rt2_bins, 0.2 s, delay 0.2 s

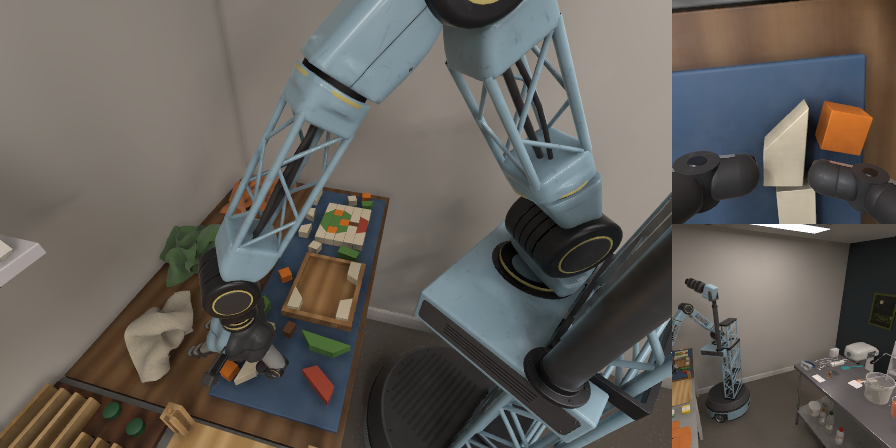R 342 530 44, 4 1 -100, 89 45 4, 30, tips 0 -28 158, 30 120 161, 0 26 160, -30 125 157. Camera 16 605 687, 56 -51 -65, -66 -75 3

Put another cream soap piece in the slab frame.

0 128 128 127 128 128 128 204 128 128 128 128 128 128 128 128 128 128 128 128
